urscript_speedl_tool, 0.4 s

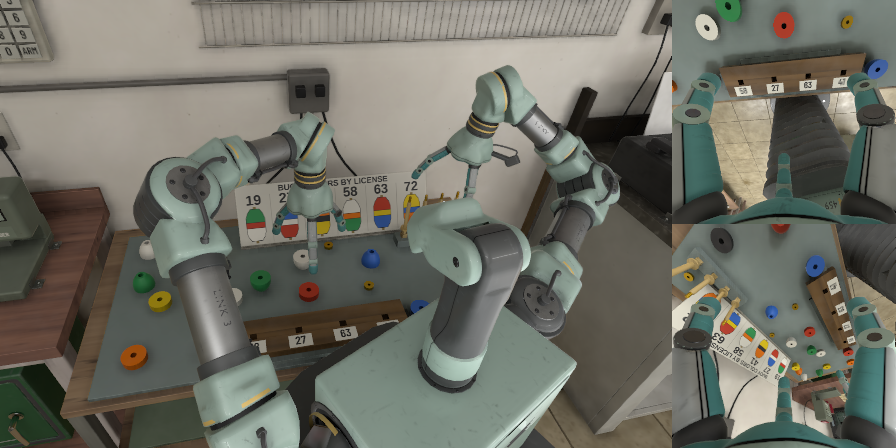R 276 531 788, -18 98 6, -77 -11 -63, 142, tips 0 -82 147, 71 41 147, -71 41 147. L -36 590 664, 0 100 0, 80 0 59, 142, tips 0 82 147, 71 -41 147, -71 -41 147. Base. Camera 890, 2 63 77, 100 -3 0

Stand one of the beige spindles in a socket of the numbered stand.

speedl(in_tool([0.058, -0.071, 0.095, 0.19, 0.23, 0.34]), a=5) # right
rq_move(0) # right
set_thumb([0.000, 0.000, 0.000]) # right
set_index([0.000, 0.000, 0.000]) # right
set_middle([0.000, 0.000, 0.000]) # right
speedl(in_tool([0.000, 0.000, 0.000, 0.00, 0.00, 0.00]), a=5) # left
rq_move(0) # left
set_thumb([0.000, 0.000, 0.000]) # left
set_index([0.000, 0.000, 0.000]) # left
set_middle([0.000, 0.000, 0.000]) # left
set_base([0.000, 0.000, 0.000])
